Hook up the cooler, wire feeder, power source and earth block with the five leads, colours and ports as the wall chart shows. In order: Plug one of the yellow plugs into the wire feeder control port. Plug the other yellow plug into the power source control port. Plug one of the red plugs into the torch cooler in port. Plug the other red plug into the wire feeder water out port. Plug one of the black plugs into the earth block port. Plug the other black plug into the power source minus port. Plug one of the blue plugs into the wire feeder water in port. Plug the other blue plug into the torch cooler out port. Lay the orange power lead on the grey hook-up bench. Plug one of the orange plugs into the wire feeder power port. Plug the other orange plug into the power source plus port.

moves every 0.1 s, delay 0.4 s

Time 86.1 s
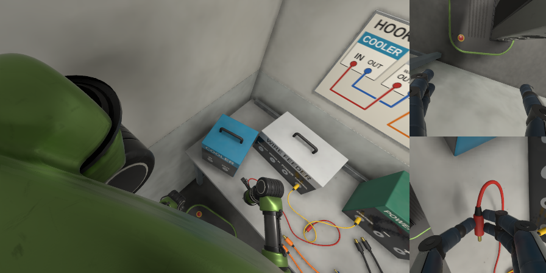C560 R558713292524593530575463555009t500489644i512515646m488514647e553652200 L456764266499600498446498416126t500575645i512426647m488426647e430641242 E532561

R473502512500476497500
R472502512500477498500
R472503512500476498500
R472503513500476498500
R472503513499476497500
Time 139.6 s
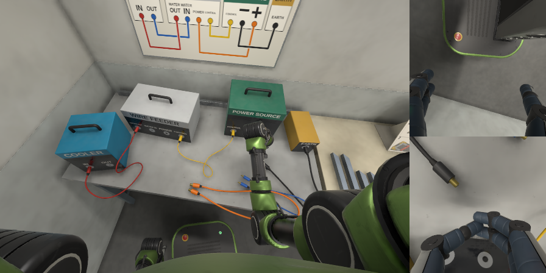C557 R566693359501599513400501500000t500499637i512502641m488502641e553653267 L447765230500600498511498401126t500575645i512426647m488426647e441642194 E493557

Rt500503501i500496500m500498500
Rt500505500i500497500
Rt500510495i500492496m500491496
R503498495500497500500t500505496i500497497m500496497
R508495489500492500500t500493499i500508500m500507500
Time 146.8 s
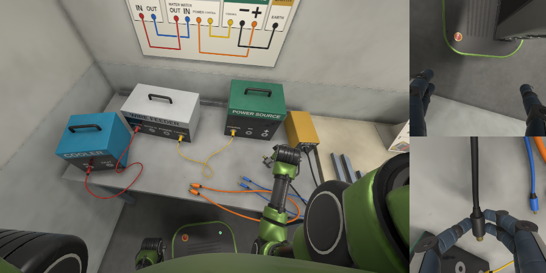C557 R582692341487598516421499439015t500484644i512516646m488516646e550653241 L447764230500600499511499401126t500575645i512426647m488426647e440642195 E493557

hold
R491496511
hold
hold
hold
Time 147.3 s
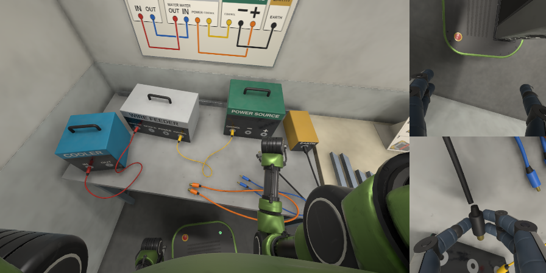C557 R576691346492599515410499456015t500483644i512515646m488516646e552654247 L446764231500600499511499401126t500575645i512426647m488426647e439642196 E493557

hold
hold
Rt500523487i500483492m500481491
Rt500511495i500488495m500488495
Rt500488510i500506506m500506506
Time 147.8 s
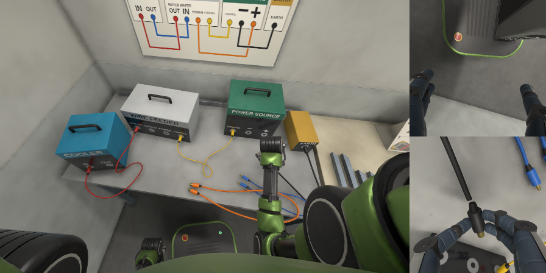C557 R576691346492599515410499457015t500483644i512514645m488516646e552654247 L446764230500600499511499401126t500575645i512426647m488426647e440642195 E493557

Rt500489509i500505505m500505505
R501500498t500492507i500503504m500503504
R502500498500502500500t500488503i500509502m500509502
R506499494500506500500t500483501i500516501m500516501
R511496488501511500500t500476500i500524500m500524500
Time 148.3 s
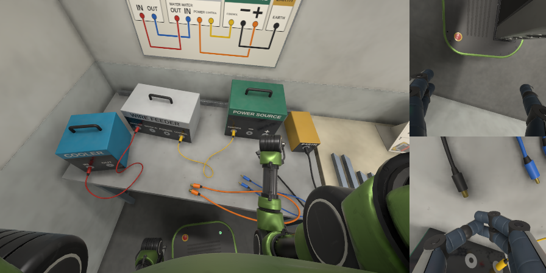C557 R576690347492598516410499457000t500498641i512505644m488505644e553654247 L447765230500600498511498401126t500575645i512426647m488426647e441642194 E493557

R517494481501515500500t500476500i500524500m500524500
R522492477501519500500
R525492474501521499500
R525491474501522499500
R525491474501522499500
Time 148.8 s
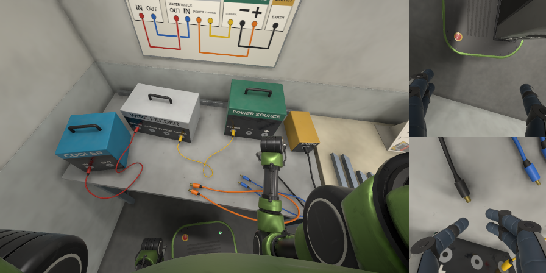C557 R578689345493598518407499465034t500473646i512524647m488524647e553654246 L447764230500600499511498401126t500575645i512426647m488426647e441642194 E493557

R525491474501522499500
R525492474501523499500
R525491474501523498500
R525492474501523498500
R525491474501522498500
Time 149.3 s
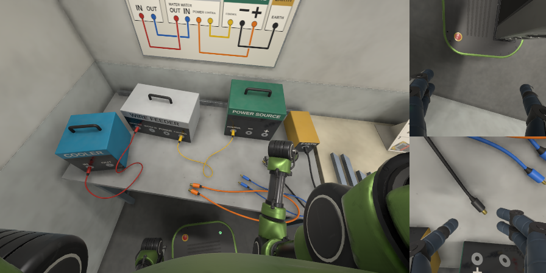C557 R589685333500598521400500498059t500461646i512537647m488537647e551653241 L447764230500600499511499401126t500575645i512426647m488426647e441642194 E493557

R525492474500522498500
R525491474500522499500
R525491475500522498500
R525491475501522498500
R525492475500522498500
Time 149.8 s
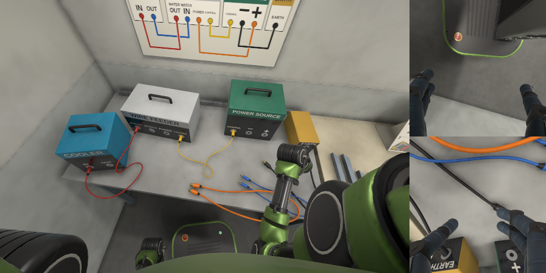C557 R599682323508597522404502528059t500461646i512537647m488537647e549653239 L447764230500600499511499401126t500575645i512426647m488426647e440642195 E493557

R525492474500523498500
R525492474500523498500
R525491475500522498500
R524491476500522498500
R523492477500520499500
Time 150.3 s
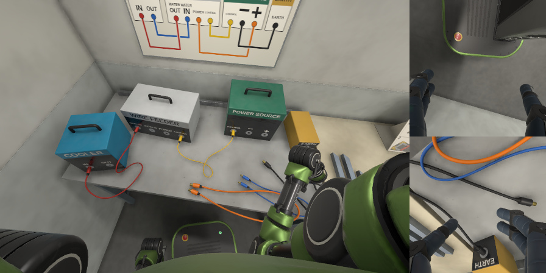C557 R610679313517597519418503557059t500461646i512537647m488537647e547653240 L447764230500600499511499401126t500575645i512426647m488426647e441642195 E493557

R519494480499517499500
R515495485499513499500
R509496491499509499500
hold
hold
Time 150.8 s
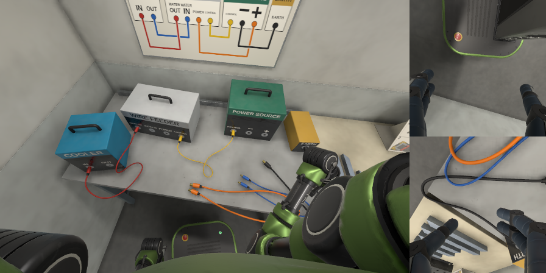C557 R620675302524596513440504580059t500461646i512537647m488537647e548653245 L447764230500600499511499401126t500575645i512426647m488426647e440642194 E493557

hold
R500501500500499500500t500501500i500499500m500499500
R503503499500494501500t500509500i500491500m500490500
R507507498499489502500t500512500i500488500m500488500
R510510497499483502500t500512500i500489500m500489500
R512512497499480503500t500509498i500493498m500493498
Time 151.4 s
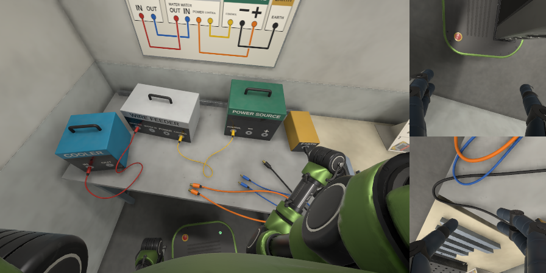C557 R624674299526596509448506585059t500461646i512537647m488537647e549654247 L447764230500600499511499401126t500575645i512426647m488426647e440642194 E493557

R514513497499478503500t500503500i500497500m500497500
R515514497498477503500t500508497i500493498m500493498
R515514497498476503500t500515495i500488497m500488497
R514514497498476503500t500499500i500500501m500501500
R514514497497476502500t500494502
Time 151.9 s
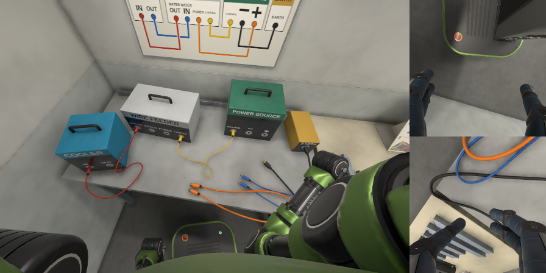C557 R627678298520597513432504573033t500475645i512525646m488524646e547653246 L447764230500600499511499401126t500575645i512426647m488426647e440642194 E493557

R514514497497477502500i500507502m500507502
R514514498497477502500
R514514498497477502500
R515514498497476501500
R514514497497476501500
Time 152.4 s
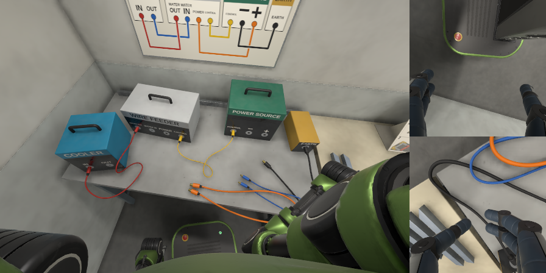C557 R632683297511598515413502548025t500479644i512521646m488521646e546653247 L447764230500600499511499401126t500575645i512426647m488426647e440642195 E493557

R514514497497477501500
R513513497497478501500
R512511498497481500500
R509509498497485500500
R505505499498491500500
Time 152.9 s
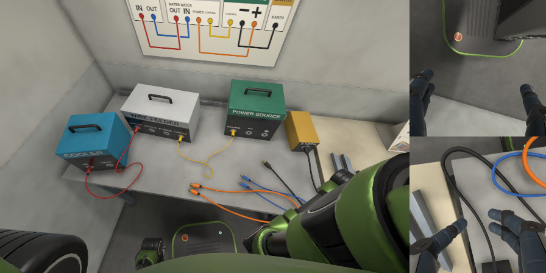C557 R638690296503599512401501515032t500475645i512524647m488523646e547654249 L447764230500600499511499401126t500575645i512426647m488426647e440642194 E493557

hold
R500500500
hold
hold
R499507503500498500500
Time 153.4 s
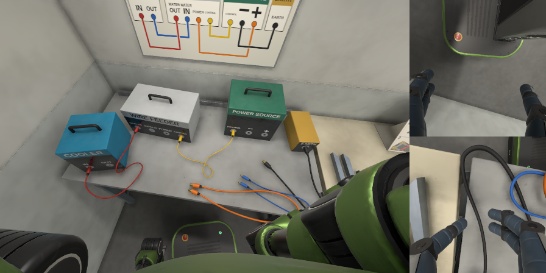C557 R643694295499600508401500489032t500475645i512524647m488523646e550654251 L447764230500600499511499401126t500575645i512426647m488426647e440642195 E493557

R500515507500495500500
R500522510499493500500
R500525511499492499500
R499526509499493499500
R499524506499494500500
R499520503
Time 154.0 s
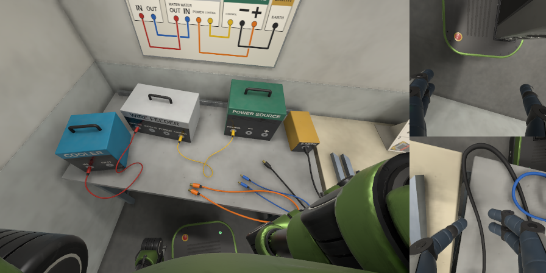C557 R643697296499600508401500486032t500475645i512524647m488524646e550654251 L447764230500600499511499401126t500575645i512426647m488426647e440642195 E493557

R500515501
R500509500
hold
hold
hold
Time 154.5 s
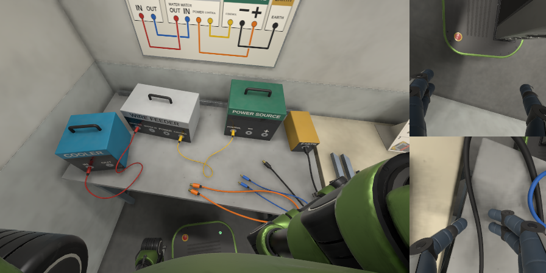C557 R643707299498600506403499477032t500475645i512524647m488524646e551654251 L447764230500600499511499401126t500575645i512426647m488426647e440642194 E493557

Rt500504500i500496500m500495500
hold
hold
Rt500504500i500496500m500495500
Rt500504500m500495500
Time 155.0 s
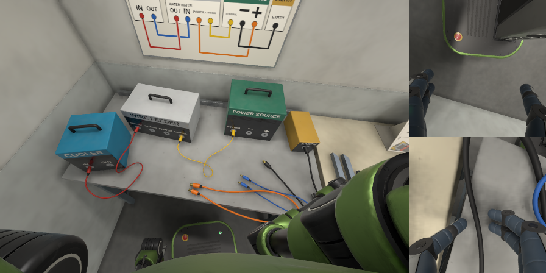C557 R643709300498600505403499476031t500476645i512524646m488523647e551654252 L447765230500600499511499401126t500575645i512426647m488426647e441642195 E493557

Ri500497500m500495500
Rt500504501i500497501m500495500
Rt500504501i500497501m500495500
Rt500504500i500496501m500495500
Rt500506500i500495500m500495500
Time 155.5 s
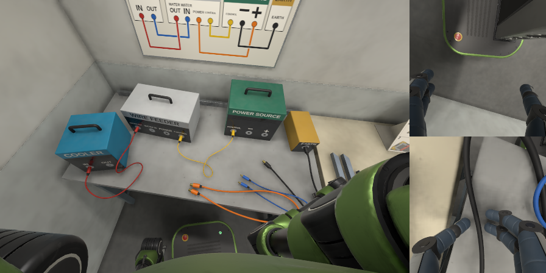C557 R643709300498600506403500476020t500481645i512520646m488516647e551654252 L447765230500600499511499401126t500575645i512426647m488426647e441642195 E493557

Rt500506500i500495500m500495500
Rt500505500i500495500m500495500
Rt500506499i500495500m500494499
Rt500507499i500495500m500493499
Rt500502499i500495500m500497499
